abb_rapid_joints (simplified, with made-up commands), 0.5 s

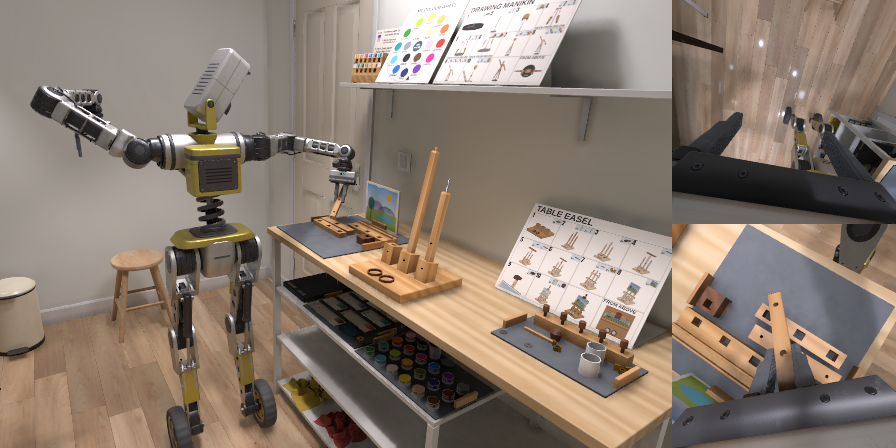R joints 88 44 97 103 69 83 82, -35 -551 141, -26 32 -91, 73 68 3, 22. L joints -21 126 35 106 124 -89 33, 382 315 329, 0 0 -100, 0 -100 0, 110. Torso joints 474. Base. Camera -1636 492 612, 80 -52 -29, -53 -85 3
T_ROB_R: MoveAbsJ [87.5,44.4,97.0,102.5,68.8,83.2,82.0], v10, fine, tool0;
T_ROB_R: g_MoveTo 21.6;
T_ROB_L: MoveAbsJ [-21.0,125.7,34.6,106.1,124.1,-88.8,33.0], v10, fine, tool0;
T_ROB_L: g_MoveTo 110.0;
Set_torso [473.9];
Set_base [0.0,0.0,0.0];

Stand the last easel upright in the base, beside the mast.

T_ROB_R: MoveAbsJ [90.2,46.2,93.4,108.0,71.8,85.0,80.9], v50, fine, tool0;
T_ROB_R: g_MoveTo 0.2;
T_ROB_L: MoveAbsJ [-20.9,125.6,34.6,106.1,124.1,-88.9,33.0], v10, fine, tool0;
